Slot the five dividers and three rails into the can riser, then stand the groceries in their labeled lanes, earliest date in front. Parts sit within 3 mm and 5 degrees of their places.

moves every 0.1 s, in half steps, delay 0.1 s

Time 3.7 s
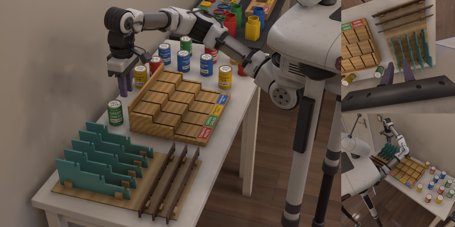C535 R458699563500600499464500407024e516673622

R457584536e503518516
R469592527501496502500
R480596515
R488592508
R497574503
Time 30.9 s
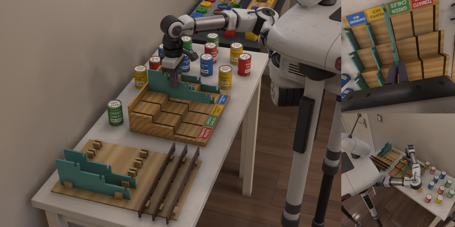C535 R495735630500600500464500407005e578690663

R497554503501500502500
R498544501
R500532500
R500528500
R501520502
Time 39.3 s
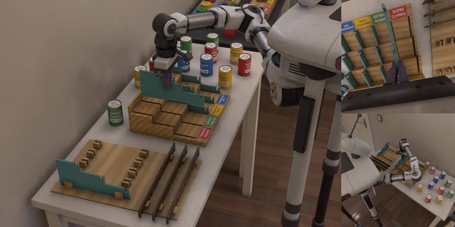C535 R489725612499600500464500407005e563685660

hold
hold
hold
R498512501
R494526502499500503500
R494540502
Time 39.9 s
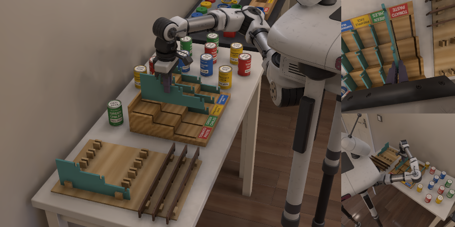C535 R489730613499600500464500407005e564687660

R497548503
R496556501
R496556501
R498548501
R498538501
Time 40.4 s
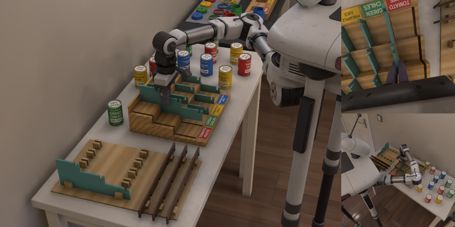C535 R488743613499600499464499407005e564695661

R500530500
R500524500
R500512500
R500504500
hold
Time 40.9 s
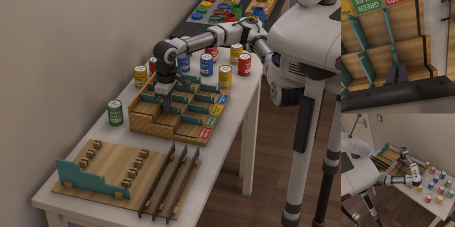C535 R488750613498600500464499407005e564698662

hold
hold
hold
R500504500500500500519
hold
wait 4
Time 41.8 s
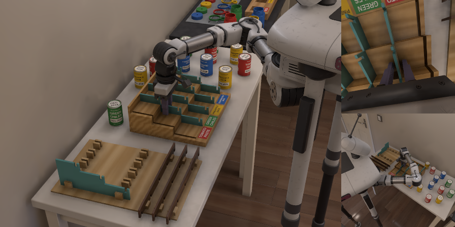C535 R488751613499600500464499407024e564698662

R500484500
R500456500
R496430495
R489414485
R475424464
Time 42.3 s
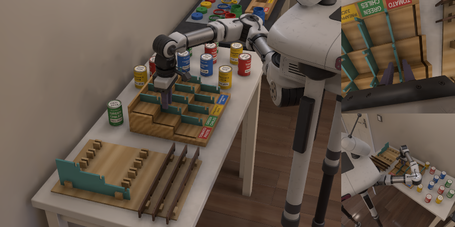C535 R488744613498600500464499407024e563694661

R458450438
R448474421
R441490414
R441500414500498500500
R441502414
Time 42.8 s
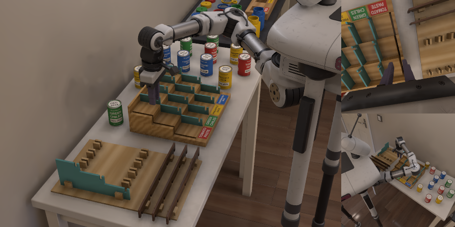C535 R476730596499600500464499407024e545685653

R443500414
R443500414
R442500416500498500500
R442500416
R441502414
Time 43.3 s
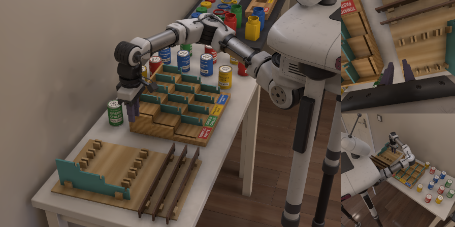C535 R460730573500600500465500406024e523683636

R441502414
R441504414501498502500
R441506414
R442510416
R442514416498498501500
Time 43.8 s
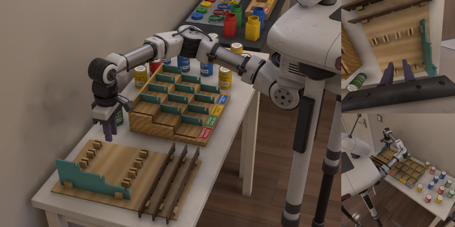C535 R446731551500600500467500406024e506683612

R445522419
R447530425
R459538442
R476542468
R488532489
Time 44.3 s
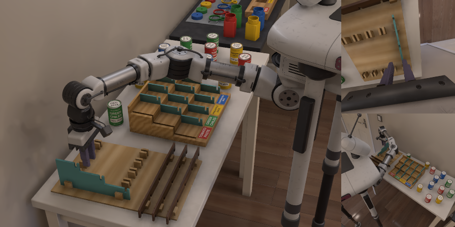C535 R430738528501600500467500405024e497688587

R495516497
R499504498
hold
hold
R500520500
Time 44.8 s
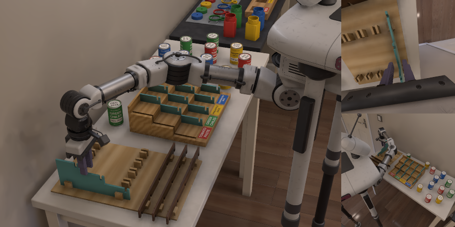C535 R429742527500600500467500405024e497691585

R500538500
R501544502
R501536502
R500520500
hold
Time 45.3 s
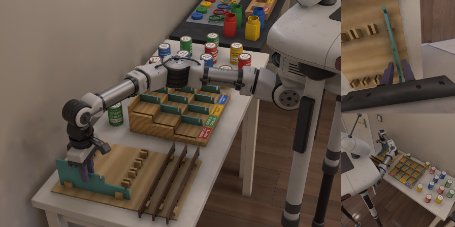C535 R429750527500600500467500405024e496695586

hold
hold
R500500500500500500476
hold
hold
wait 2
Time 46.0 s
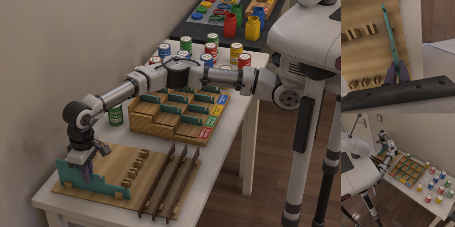C535 R429751527500600500467500405006e496695586

hold
R501484502
R501456502
R504426507
R511406513
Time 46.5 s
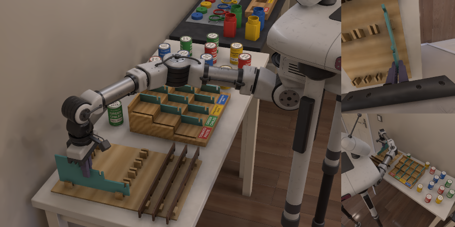C535 R429745527500600500467500405005e496693586

R522402526
R532410540
R544424555
R552440567
R559454575
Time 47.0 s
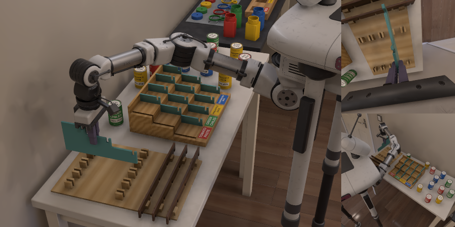C535 R437721538499600500467500405005e501681596

R562468578501502497500
R564480582
R566490583
R566496583500502500500
R566500583
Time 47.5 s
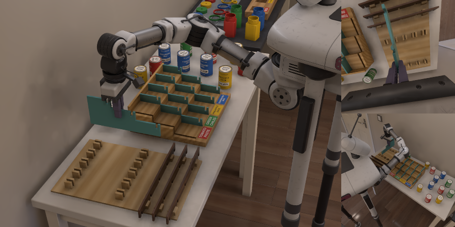C535 R455715560499600500466500406005e513676620

R564502584499502498500
R565506586
R564510584
R564514584500502500500
R560526579e579516558
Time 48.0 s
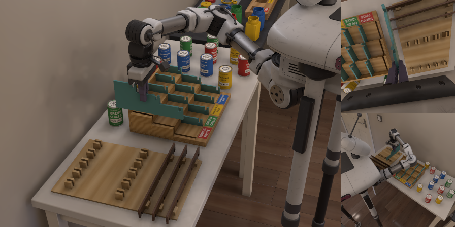C535 R473716582499600500465499406005e533678642

R555540570
R540548550
R518550523
R504538505
R500518500
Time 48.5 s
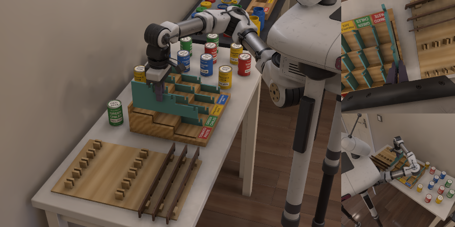C535 R483727595499600500464499407005e549684654

hold
hold
hold
R496512501499502498500
R492526503
R492538503
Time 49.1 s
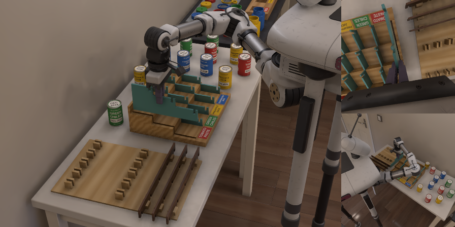C535 R483729595500600500464500407005e549686655

R496548501
R496556501
R496558501
R498548501
R498536501
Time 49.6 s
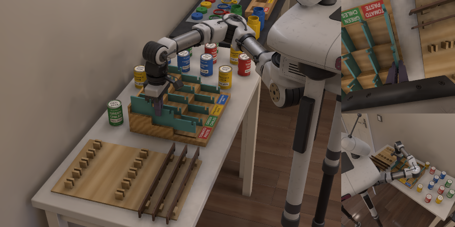C535 R481743596500600499463500407005e548693656

R498530501
R500526500
hold
R500504500
hold
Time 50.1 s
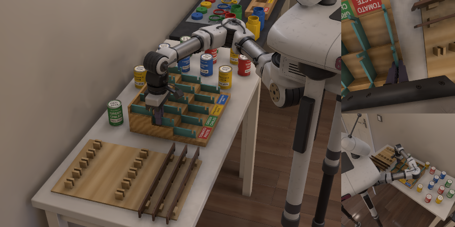C535 R481750596500600500464500407005e548696656

hold
R500504500500500500519
hold
hold
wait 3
R500482500
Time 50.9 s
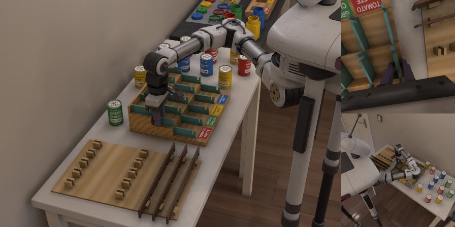C535 R481751596500600500464500407024e548697656

R499452498500502500500
R506436485500510500500
R515436463500522500500
R521450449500532500500
R522468446499536498500
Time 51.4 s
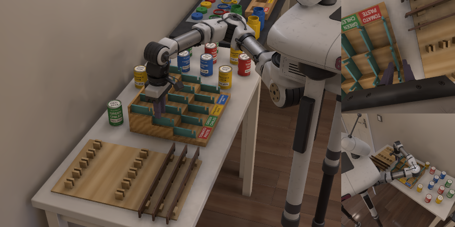C535 R483739592499600499456499410024e547690655

R521482449499536498500
R519488451500538500500
R518492452500538500500
R518494454500536500500
R518498454500536500500
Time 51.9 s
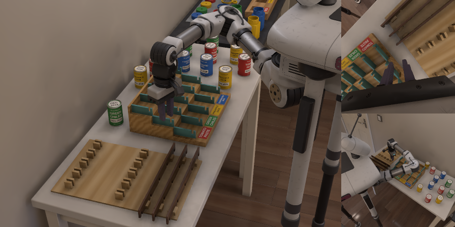C535 R488733578500600500428500431024e542681650

R516498454500538500500
R517498456500538500500
R517500456500536500500e478486480
R517502456500536500500e469510483
R517502456500538500500e468510481
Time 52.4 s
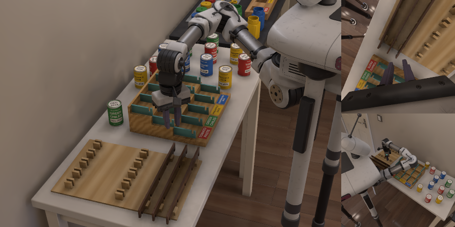C535 R493733566500600500408500460024e536675644

R517504456500538500500
R516504454500536500500e475488475
R516508454498536501500e466512475
R518512454498538501500e466512474
R519516451500538500500e468496469
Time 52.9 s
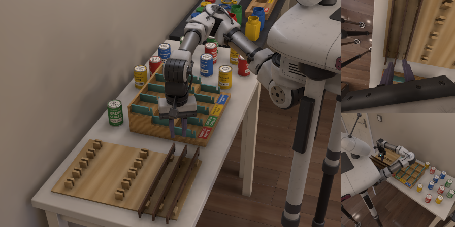C535 R497734553500600500400500494024e528676638

R521522449500536500500e466494463
R519538449500534500500e457524466
R518558452500532500500e454536465
R513566464500524500500
R507558483
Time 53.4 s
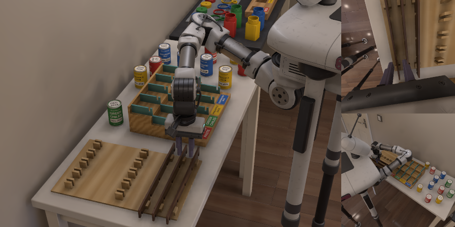C535 R502743540500600500404500527024e517680628

R503540495498504501500
hold
R500504500500500500500
hold
hold
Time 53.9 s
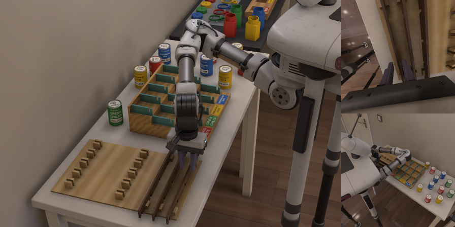C535 R503752537500600500405500533024e514683626

R500520500
R500540500
R500544500
R500536500
R500520500
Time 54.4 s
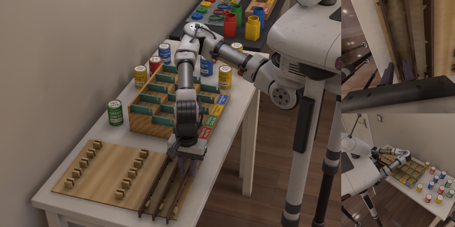C535 R503759537500600500405500533024e513686625

R500508500
hold
hold
R500498500500498500476
hold
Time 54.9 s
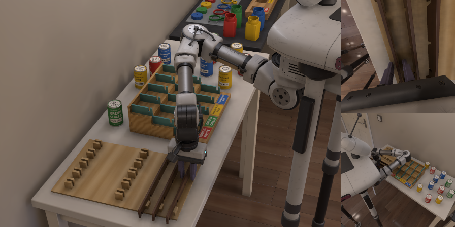C535 R503762537500600500405500532024e513687625

R500500500500500500500
hold
hold
hold
R500496500
R501472502
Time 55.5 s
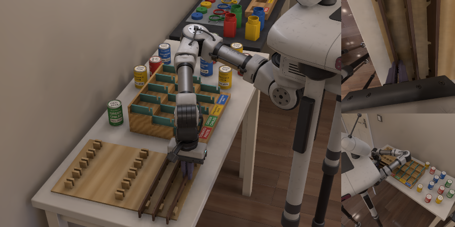C535 R503761537500600500405500532005e513687625

R503446509
R511440539
R517446570
R520462590500502500500
R523476598e590506584
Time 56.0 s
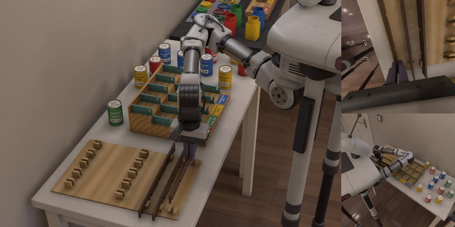C535 R506749545499600500405500532005e521682634

R525486599
R526492601501502497500
R526496601
R524496602
R523498600500502500500
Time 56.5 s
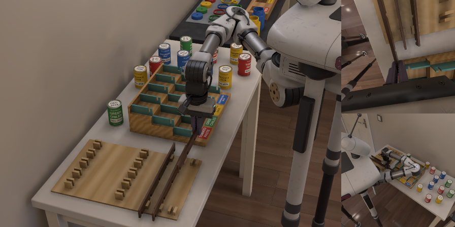C535 R513745575500600500406500533005e550685655

R525500599
R523500600
R524500602502502499500
R524502602
R523502600
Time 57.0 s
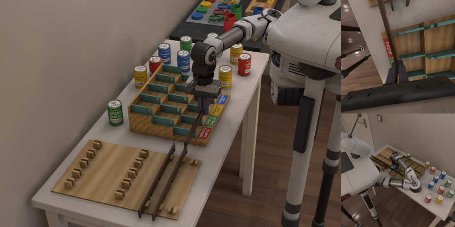C535 R520745603500600500406500535005e583692664

R522504596
R522504590500502500500
R517506570e556524490
R512508549
R505506526
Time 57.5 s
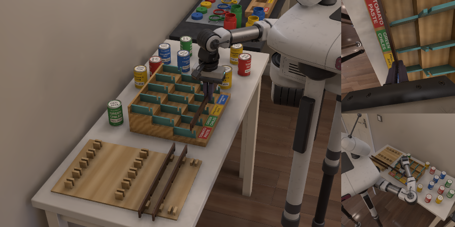C535 R526747626500600500407500536005e607699662

hold
R500500500
hold
R500502500
R499510498
R501520497
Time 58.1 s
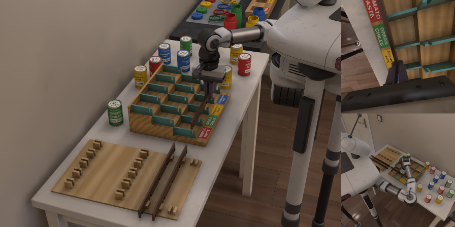C535 R526747629500600500407500536005e609700661

R500524500
R500524500
R500524500
R500524500
R500524500
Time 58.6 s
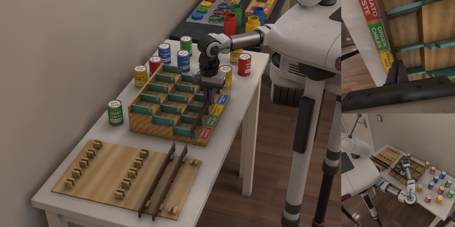C535 R526754628500600500407500536005e609703661

R500522500
R500514500
R500504500
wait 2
R500504500500500500519
hold
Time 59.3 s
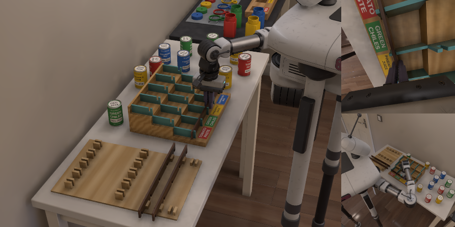C535 R526757628500600500407499536005e609705661

hold
hold
hold
hold
R500482500
R500454500
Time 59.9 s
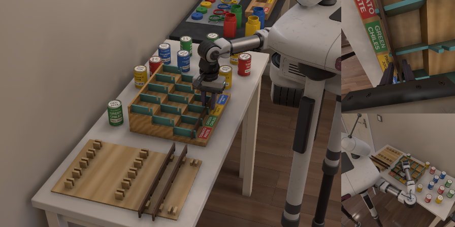C535 R526758628499600500407499536024e610705661

R492438482
R481440449
R471458421
R466482406
R465496402500498500500
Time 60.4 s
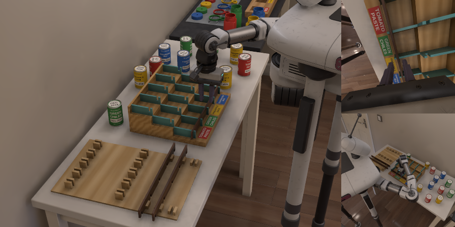C535 R522745618499600500407499536024e600696663

R464500400
R464500400
R464500400500498500500
R462500399e375482473
R462500399
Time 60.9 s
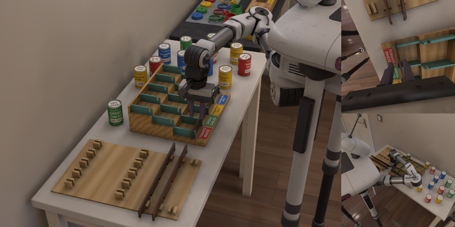C535 R513744594500600501406499535024e568688661

R462502401498498501500
R464502400
R464504400
R462508401
R463512403498498501500
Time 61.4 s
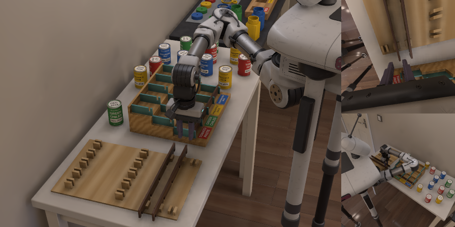C535 R502745563500600500406500533024e536683646

R466518406
R473524425
R481530451
R490526478
R496514493
